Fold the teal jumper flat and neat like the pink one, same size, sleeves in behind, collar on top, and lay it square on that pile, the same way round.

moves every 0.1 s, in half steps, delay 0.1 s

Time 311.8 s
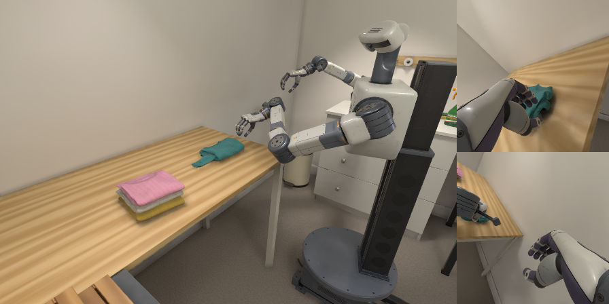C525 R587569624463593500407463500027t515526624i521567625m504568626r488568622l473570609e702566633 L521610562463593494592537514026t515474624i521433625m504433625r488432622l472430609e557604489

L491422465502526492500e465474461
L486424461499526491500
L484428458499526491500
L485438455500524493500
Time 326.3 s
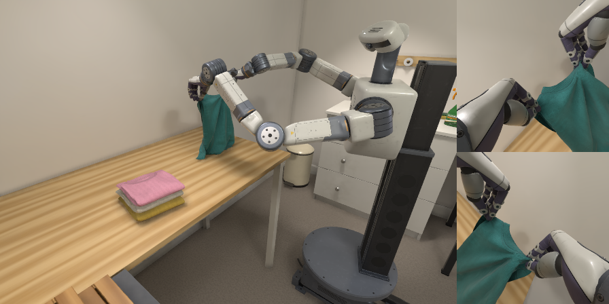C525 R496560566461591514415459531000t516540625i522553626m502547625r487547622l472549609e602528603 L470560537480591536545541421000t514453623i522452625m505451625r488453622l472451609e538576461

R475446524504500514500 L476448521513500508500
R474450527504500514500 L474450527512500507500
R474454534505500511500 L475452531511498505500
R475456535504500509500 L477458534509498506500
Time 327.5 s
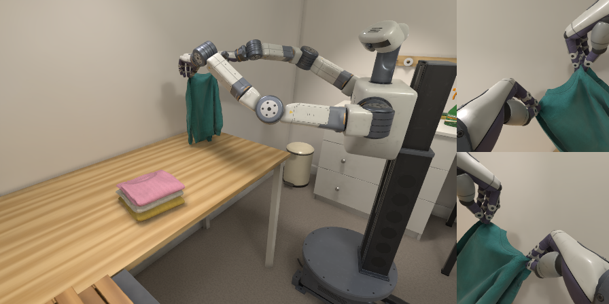C525 R484540579447583519422444528000t516540625i522553626m502547626r487547622l472549609e602525603 L460540550472583549541556428000t516453623i523450626m508450626r488453622l472451609e539559473

L500500500
hold
hold
hold
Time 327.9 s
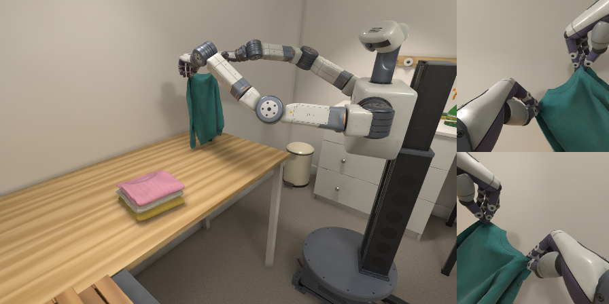C525 R484540579447583519422444528000t516540625i522553626m502547626r487547622l472549609e602525603 L459540550472583549541556428000t516453623i523450626m508450626r488453622l472451609e539559473

hold
hold
hold
hold
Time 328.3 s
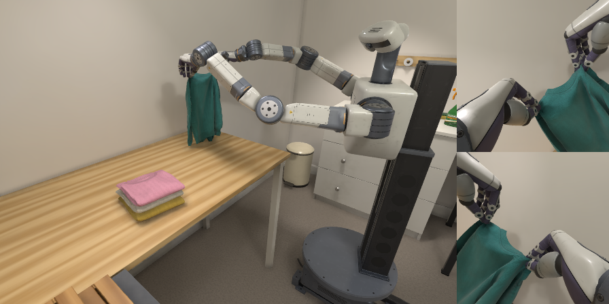C525 R484540579447583519422444529000t516540625i522553626m502547626r487547622l472549609e602525603 L459540550472583549541556428000t516453623i523450626m508450626r488453622l472451609e539559473

hold
hold
hold
hold
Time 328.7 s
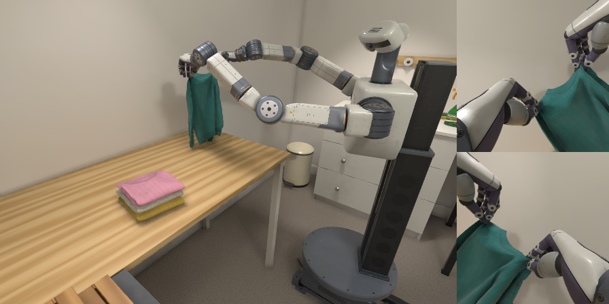C525 R484540579447583519422444529000t516540625i522553626m502547626r487547622l472549609e602525603 L459540550472583549541556428000t516453623i523450626m508450626r488453622l472451609e539559473

hold
hold
hold
hold
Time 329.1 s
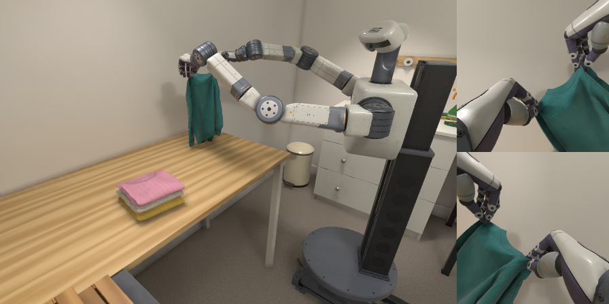C525 R484540579447583519422444528000t516540625i522553626m502547626r487547622l472549609e602525603 L459540550472583549541556428000t516453623i523450626m508450626r488453622l472451609e539559473

hold
hold
hold
hold
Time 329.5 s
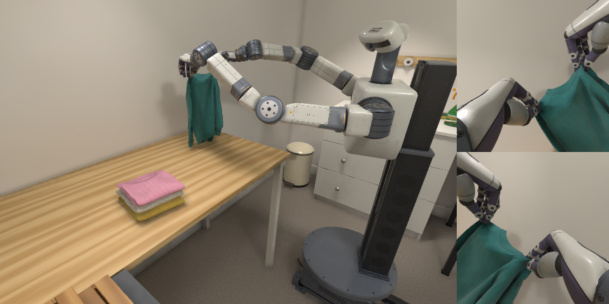C525 R484540579447583519422444528000t516540625i522553626m502547626r487547622l472549609e602525603 L459540550472583549541556428000t516453623i523450626m508450626r488453622l472451609e539559473

hold
hold
hold
hold
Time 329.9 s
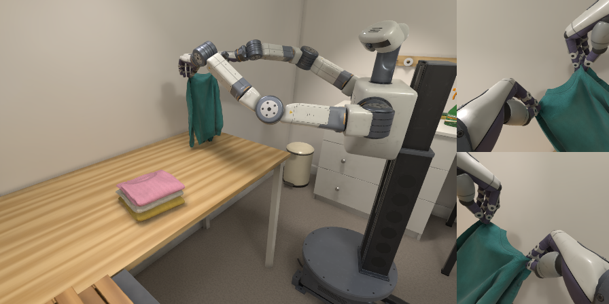C525 R484540579447583519422444528000t516540625i522553626m502547626r487547622l472549609e602525603 L459540550472583549541556428000t516453623i523450626m508450626r488453622l472451609e539559473

hold
hold
hold
hold
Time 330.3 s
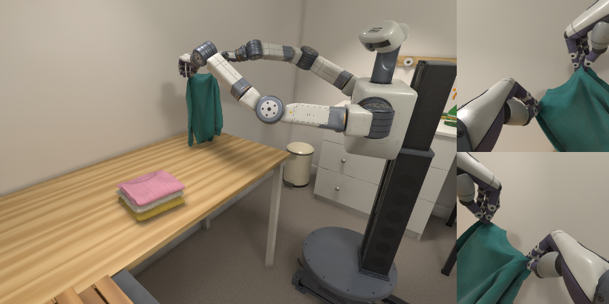C525 R484540579447583519422444528000t516540625i522553626m502547626r487547622l472549609e602525603 L459540550472583549541556428000t516453623i523450626m508450626r488453622l472451609e539559473

hold
hold
hold
hold
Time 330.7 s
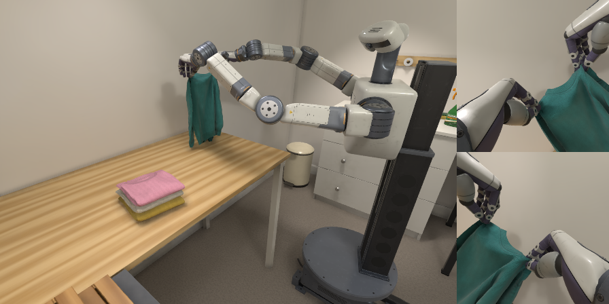C525 R484540579447583519422444528000t516540625i522553626m502547626r487547622l472549609e602525603 L459540550472583549541556428000t516453623i523450626m508450626r488453622l472451609e539559473

hold
hold
hold
hold
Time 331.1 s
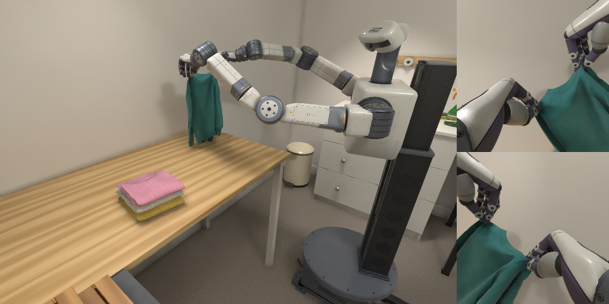C525 R484540579447583519422444528000t516540625i522553626m502547626r487547622l472549609e602525603 L459540550472583549541556428000t516453623i523450626m508450626r488453622l472451609e539559473

hold
hold
hold
hold
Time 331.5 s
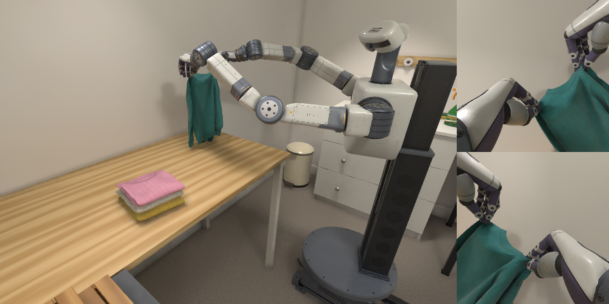C525 R484540579447583519422444528000t516540625i522553626m502547626r487547622l472549609e602525603 L459540550472583549541556428000t516453623i523450626m508450626r488453622l472451609e539559473

hold
hold
hold
hold
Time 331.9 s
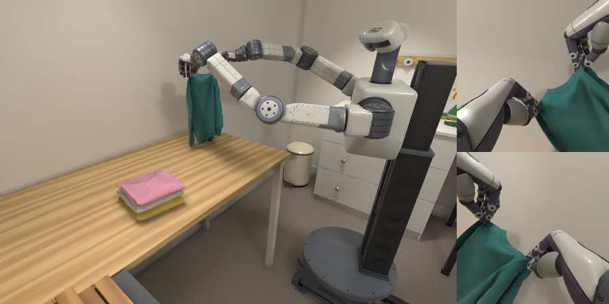C525 R484540579447583519422444528000t516540625i522553626m502547626r487547622l472549609e602525603 L459540550472583549541556428000t516453623i523450626m508450626r488453622l472451609e539559473

hold
hold
R489506498 L489506498
R477512494 L477512494
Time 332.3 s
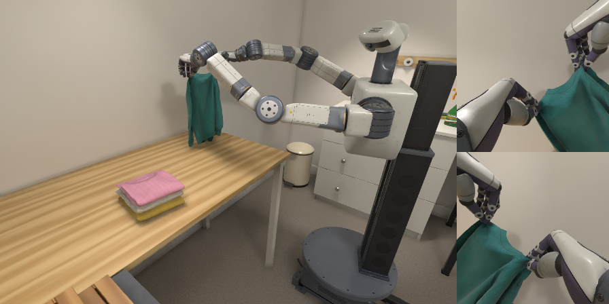C525 R484540579447583519423444529000t516540625i522553626m502547626r487547622l472549609e602526602 L459540550472583549541556428000t516453623i523450626m508450626r488453622l472451609e539558474

R468522488 L470520491
R470528484 L470528487
R480536480 L481536482
R490542478 L493542478
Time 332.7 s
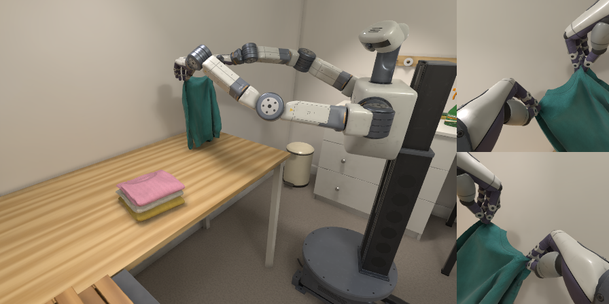C525 R478545577447583519422444528000t516540625i522553626m502547626r487547622l472549609e597529597 L453545547472583549541556428000t516453623i523450626m508450626r488453622l472451609e539558474

R502550474 L502550474
R512552471 L509554470
R518554469 L518554469
R522552471 L523550470e503570455
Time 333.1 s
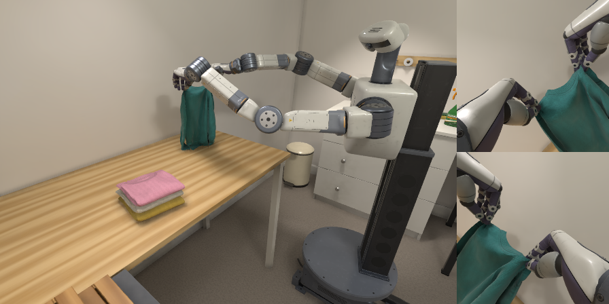C525 R479556571447583519423444528000t516540625i522553626m502547626r487547622l472549609e596533598 L454556542472583549541556428000t516453623i523450626m508450626r488453622l472451609e538573467

R526548473 L526548473
R527544475 L527546475
R527542475 L528544474
R528542474 L528542474
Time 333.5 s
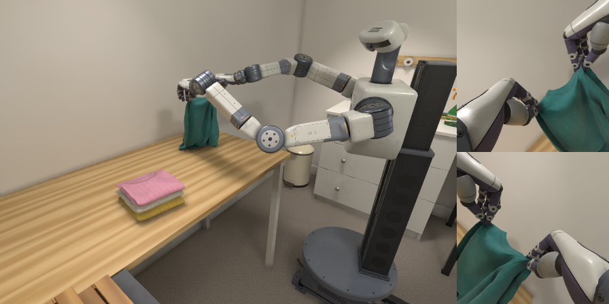C525 R484566565447582519423443529000t516540625i522553627m502547626r487547622l472549609e596535600 L460566536472583549541556428000t516453623i523450626m508450626r488453622l472451609e540586458

R531542470 L530540473
R532540469 L533538471
R535540470 L534540468
R535538470 L534540468
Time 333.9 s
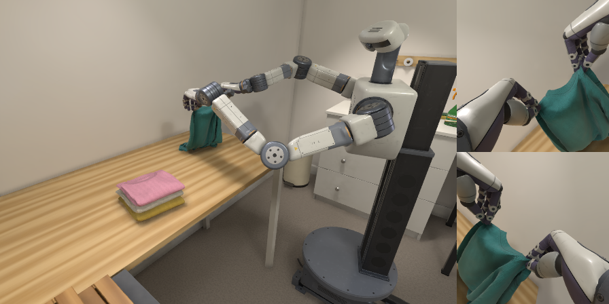C525 R491575559447582519423443528000t516540625i522553627m502547626r487547622l472549609e595538601 L467575530472583549541556428000t516453623i523450626m508450626r488453622l472451609e544597449

R534538468 L535538470
R536538467 L537536468
R536536467 L537536468
R537536468 L537538468
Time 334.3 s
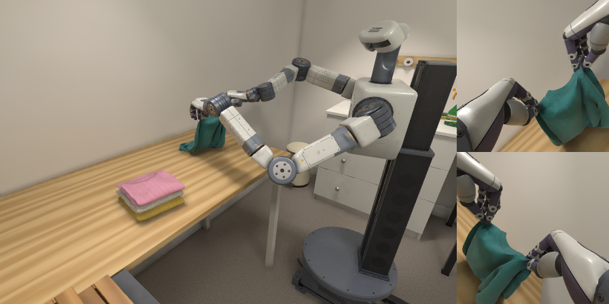C525 R499583552447582519423443529000t516540625i522553627m502547626r487547622l472549609e594540600 L475583523472583549541556428000t516453623i523450626m508450626r488453622l472451609e550606440

R537536468 L537538468
R537538468 L537538468500500500500
R537538468 L535536470
R537538468 L535538470
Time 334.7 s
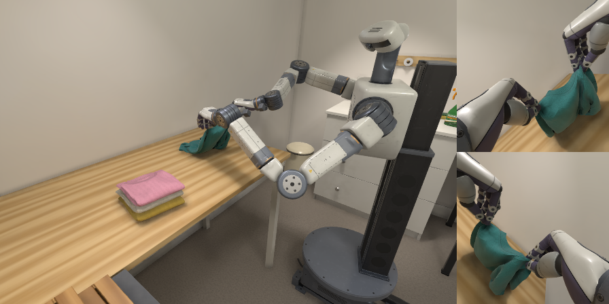C525 R507591545447582519423443529000t516540625i522553627m502547626r487547622l472549609e592543598 L483591516471582549541557429000t516453623i523450626m508450626r488453622l472451609e557613432

R535538470499500498500 L535538470499500498500
R535538470 L536538471
R535538470501500497500 L536538471499500498500
R535538470 L535538470497500499500
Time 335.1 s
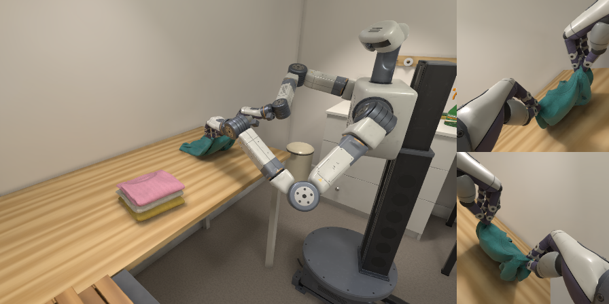C525 R515600538447583519422444529000t516540625i522553627m502547626r487547622l472549609e590547595 L491600510472583549542556428000t516453623i523450626m508450626r488453622l472451609e566619423

R535538470498500497500 L535538470496500498500
R534538468498500497500 L536538471
R535536470 L538536470
R537534468501500497500 L537534468499502498500
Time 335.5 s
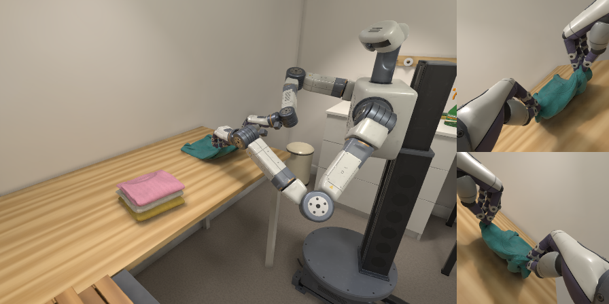C525 R523608532449584518421446529000t516540625i522553627m502547626r487547622l472549609e587552590 L498608503473584547542554428000t516453623i523450626m508450626r488453622l472451609e575622415

R537534468 L537534468496502498500
R537534468498500497500 L537532468
R538530467498500497500 L538530467499500498500
R540528466499500496500e490536478 L540528466496500498500
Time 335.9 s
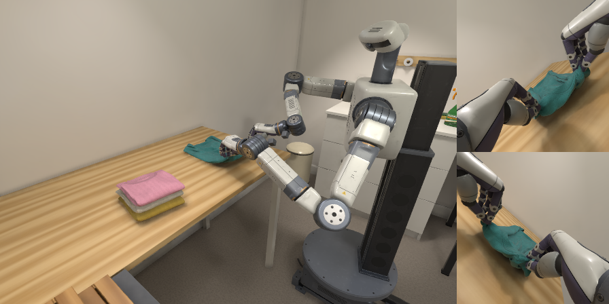C525 R531615525451585518420448529000t516540625i522553627m502547626r487547622l472549609e584557585 L507615496474585546542553426000t516453623i523450626m508450626r488453622l472451609e585623407

R539526465499500496500e494562480 L540526466496500498500
R539524465498500497500e498576487 L538526467496500498500
R537522468498500497500e501570487 L538522470496500498500
R533518471499500496500e502558484 L534518472496500498500
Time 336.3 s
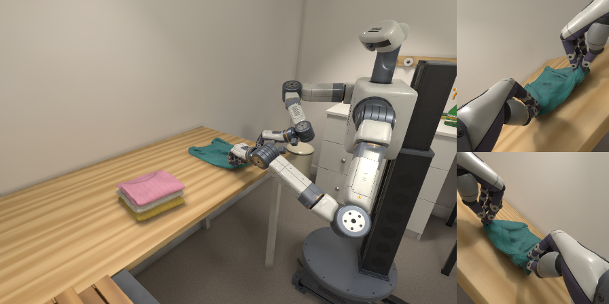C525 R540621517453587517419450530000t516540625i522553627m502547626r487547622l472549609e584571582 L515621489475586544543550425000t516453623i523450626m508450626r488453622l472451609e595623400

R528514477 L528514477496500498500
R519510482499500498500 L519510482
R512506489 L511506491
L505502497499500498500
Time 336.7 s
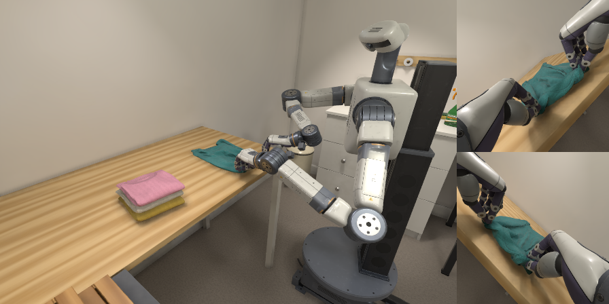C525 R545623513455588516418452530000t516540625i522553627m502547626r487547622l472549609e583576578 L521624484476587542544548424000t516454623i523450626m508450626r488453622l472451609e601622397

L500500500
hold
Rt504537481
Rt502525488i498485494m502497497r500504500l499505501 L502500499t502483491i497512494m497504496r499495501l499495501
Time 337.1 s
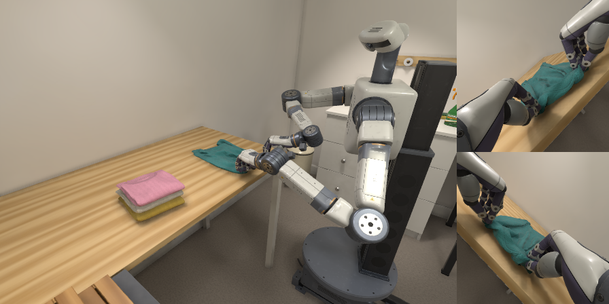C525 R545624513455588516418452530000t516540625i522553627m502547626r487547622l472549609e583576578 L521624484476588542544548424000t516454623i523450626m508450626r488453622l472451609e601622397

R502498499t500502497i499502499m501511500r499513501l499512501 L502498499t500505500i498496499m497492500r499486501l499488501
Rt499485499i499514499m501517500r499523502l499520501 L503498498t499522502i499483500m498485500r500483500l500481501
R502498496t499482500i499516499m501518500r500516500l501514499 L502498496t501525503i500484501m499486501r500482500l501484499
R504496495t500482501i499515499m501515500r501510499l500510499 L504496495t501518502i499486500m499487500r501490499
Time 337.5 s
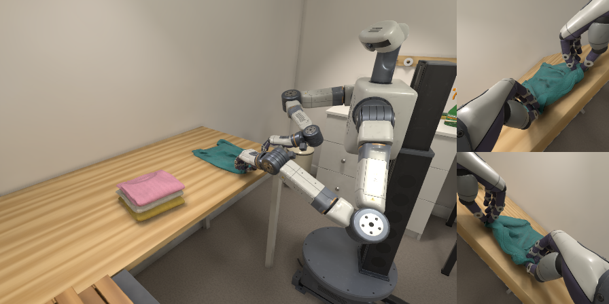C525 R546623512455588516418452530019t515530624i521564626m503563625r487567623l471567610e583576578 L522623484476588541544548424018t515470624i522437626m505438625r487435622l471433610e601622396

R506494494t500493501i499506500m501507500r501503498l501505499 L505494497r500495499l501495499
R507494496t500499500i500501500m500502500 L505494497t500501500m500496500
R505492497i500498500e502510499 L505492497
Re502508499
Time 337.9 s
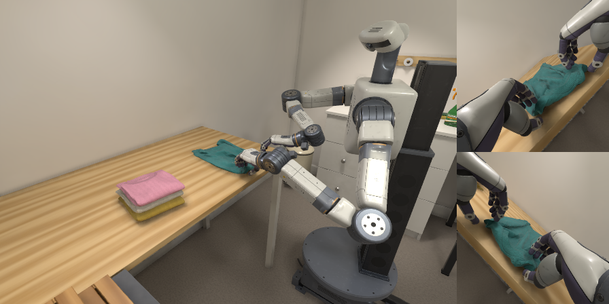C525 R547622511455588516418452530031t515523624i521570626m504570625r488569621l472572609e583576577 L523622483476588541544548424031t515476625i521431625m504431625r487430621l472428609e602621396

Rt500501500 L502498499
R500500500
hold
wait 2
R507488496 L506488494
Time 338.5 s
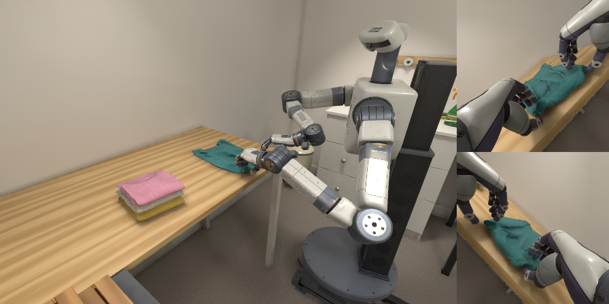C525 R547622511455588516418452530030t515524624i521569625m504570625r488569621l472572609e583577577 L523621483476588541544548424031t515476625i521431625m504431625r487430621l472428609e602621395

R512476492 L509476489
R516464495498500497500 L507466486497500499500
R516458502497500492500 L500458486492500496500
R512456518495500482500 L487454487484502491500
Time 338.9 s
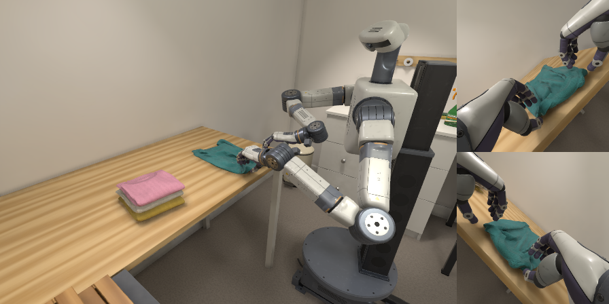C525 R550616510456589515417454531030t515524624i521569625m504570625r488569621l472572609e583573577 L524616480477589540544546423031t515476625i521431625m504431625r487430621l472428609e600617392

R511454531491500475500e508466545 L472456487477502487500e421440485
R509458542490500473500e514444553 L462458487474500486500
R509466547492500477500e517432558 L458464487478500488500
R508474545494500480500 L459474489483500489500
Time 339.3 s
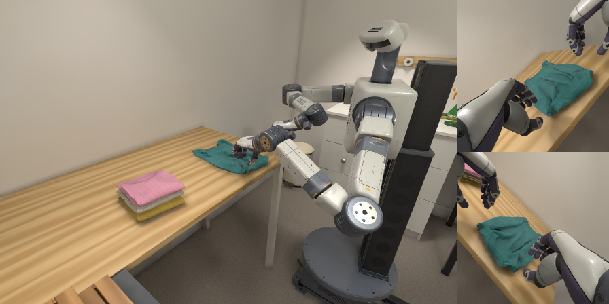C525 R552607517472596510410471533030t515524624i521569625m504570625r488570621l472572609e586563589 L518607477486596525547529417031t515476625i521431625m504431625r487430621l472428609e583603390

R504482538495500484500e523448545 L466482492487500492500
R500492522 L479490494492500496500e473482506
R500496507 Le494490499
L500500500
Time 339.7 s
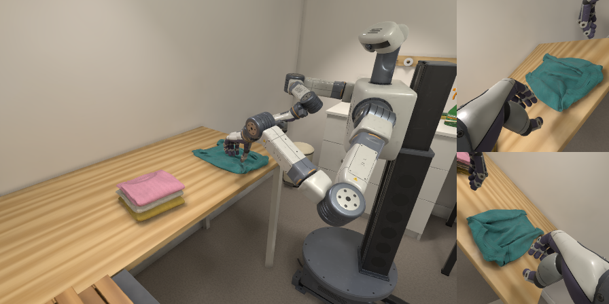C525 R554604524481598507408480534030t515524624i521569625m504570625r488570621l472572609e589556595 L512604475491598517549520415031t515476625i521431625m504431625r487430621l472428609e576599391

hold
hold
R496504501501494497500 L497504502498506501500
R493506500499486496500 L496506505496514501500
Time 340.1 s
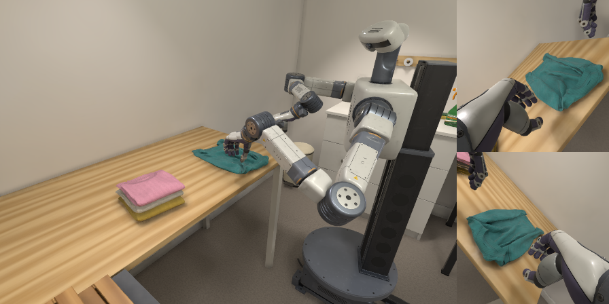C525 R554604524481598507408480533030t515524624i521569625m504570625r488570621l472572609e589556595 L513604475490598517548520415031t515476625i521431625m504431625r487430621l472428609e576599392

R489510502498480494500 L496510508494520499500
R486516504499476491500 L495514511492524498500
R483520504498470489500 L496520512491530497500
R484522501498468489500 L494522513488532496500
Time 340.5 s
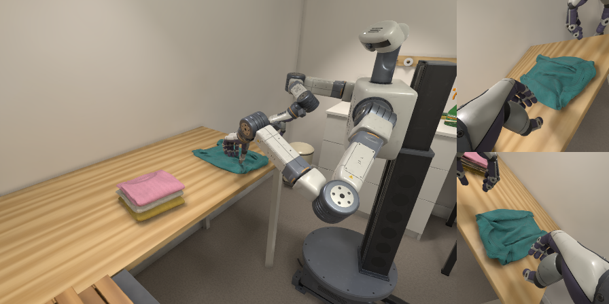C525 R551607524486599504403485518030t515524624i521569625m504570625r488570621l472572609e592557602 L512606476494599513534515407031t515476625i521431625m504431625r487430621l472428609e571599396

R484524501498468489500 L496524515488532496500
R484524501498466489500 L498526516489534498500
R483526499498466489500 L499528513492534498500
R483528497501468490500 L500528514492532498500
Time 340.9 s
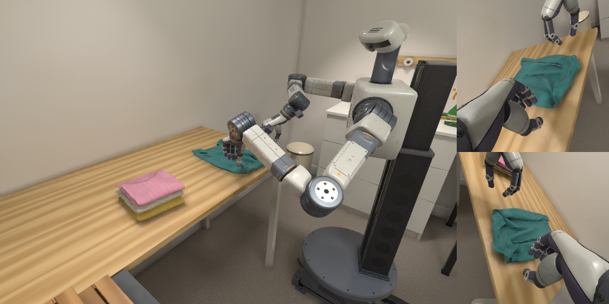C525 R548612524494600500400494493030t515524624i521569625m504570625r488570621l472572609e596559607 L511612479498600506510506401031t515476625i521431625m504431625r487430621l472428609e564600403

R485530496500470493500 L500528514493530500500
R486526497499472496500 L500528514494528502500
R489522498501476497500 L502522513496522501500
R491518497501482497500 L504516509496516501500
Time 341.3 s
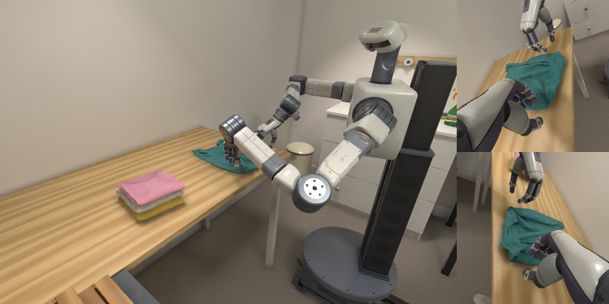C525 R545618523499600500404499471030t515524624i521569625m504570625r488570621l472572609e597562609 L511618482499600501488501401031t515476625i521431625m504431625r487430621l472428609e561602409

L502510503497510499500
R499502498
R502500499500500500500
hold
